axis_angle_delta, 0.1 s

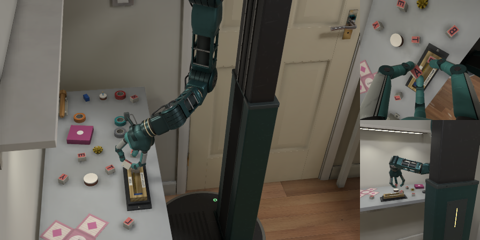R 345 165 107, 30 -16 -94, -95 2 -30, 37, tips 0 -23 153, 28 16 152, -21 12 153. Base. Camera 422 1397 1258, -15 -77 -62, -99 17 3

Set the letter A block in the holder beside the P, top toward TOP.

position: -1.1 -0.2 -0.3; rotation: -0.75 0.42 0.51 21.0; gripper: 2.2; thumb: 0.0 0.4 -0.2; index: 0.0 0.0 0.0; middle: 0.6 -0.3 -0.2
base: 0.0 0.0 0.0
